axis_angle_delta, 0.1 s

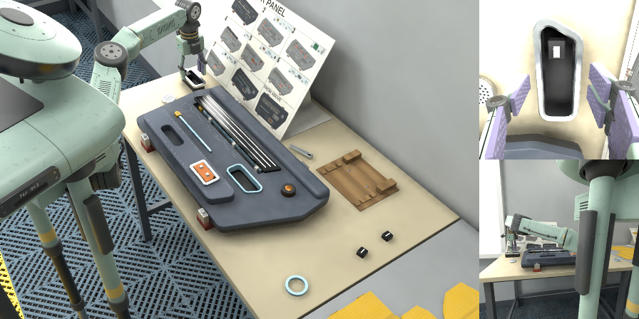R 854 264 880, 0 0 -100, 95 -33 0, 64. Base. Camera -243 -817 1903, 57 45 -69, 62 -79 0

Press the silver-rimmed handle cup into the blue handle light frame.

position: 0.0 0.0 -0.8; rotation: -0.20 -0.93 0.32 0.1; gripper: 4.1
base: 0.0 0.0 0.0
